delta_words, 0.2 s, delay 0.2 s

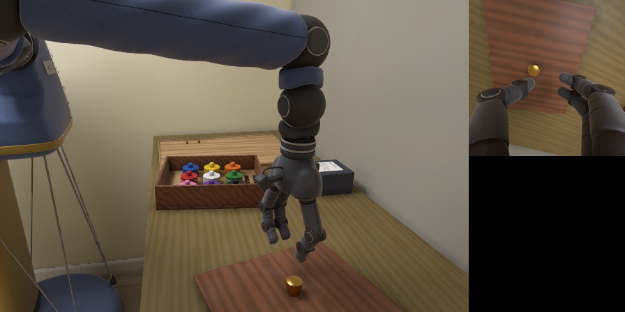R 109 370 547, -1 100 1, -49 -1 87, 44, tips 0 -34 177, 15 33 178, -15 33 178. Base. Camera 475, 0 34 94, 100 -1 0

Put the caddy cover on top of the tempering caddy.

R right 5 down 19 near 30 ccw 1 tipright 1 close 1t500500500i500500500m500500500 B500500500
